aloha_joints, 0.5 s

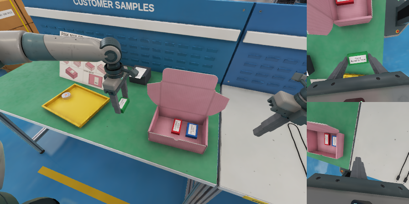R joints 108 62 -110 121 -77 69 -122, 509 -276 161, 1 26 -97, -5 -97 -26, 0. L joints 100 51 -105 115 92 -81 -28, 549 274 128, 0 1 -100, -100 1 0, 77. Torso joints 682. Base. Head 14 45. Camera 134 20 609, 68 17 -71, 24 -97 0
[1.749, 0.887, -1.837, 2.002, 1.608, -1.414, -0.486, 0.60, 1.877, 1.083, -1.917, 2.104, -1.349, 1.212, -2.136, 0.00, 0.682, 0.000, 0.000, 0.000, 0.245, 0.787]

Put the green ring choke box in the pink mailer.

[1.736, 0.615, -1.794, 2.007, 1.632, -1.403, -0.225, 0.59, 1.878, 1.084, -1.917, 2.104, -1.348, 1.212, -2.137, 0.00, 0.682, 0.000, 0.000, 0.000, 0.245, 0.786]
